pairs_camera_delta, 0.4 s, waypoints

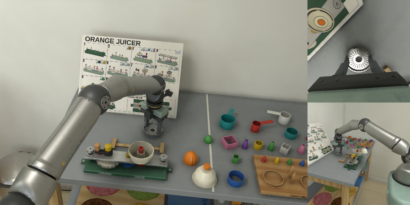R -4 110 1495, -6 81 59, 76 41 -49, 59. Base. Camera 990, 5 -81 -59

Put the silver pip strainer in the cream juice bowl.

position x=-3 y=-34 z=-67 rotation rx=+0.0 ry=+0.1 rz=+0.0 grip=+5
